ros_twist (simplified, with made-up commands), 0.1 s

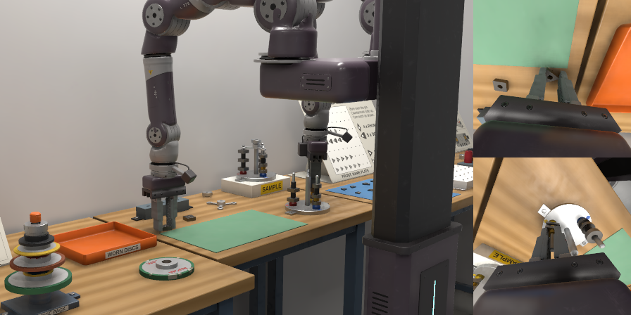R 264 -177 68, 1 0 -100, -77 64 0, 13. L 370 269 16, 0 0 -100, 13 99 1, 26. Base. Camera -811 1201 446, 70 -70 -17, -71 -71 0

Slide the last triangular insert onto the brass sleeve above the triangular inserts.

right_twist: {linear: {x: 0.003, y: -0.002, z: -0.002}, angular: {x: 0.00, y: 0.00, z: 0.00}}
right_gripper: {position: 0.023}
left_twist: {linear: {x: -0.008, y: -0.010, z: 0.051}, angular: {x: 0.00, y: 0.00, z: 0.00}}
left_gripper: {position: 0.016}
cmd_vel: {linear: {x: 0.000, y: 0.000}, angular: {z: 0.00}}
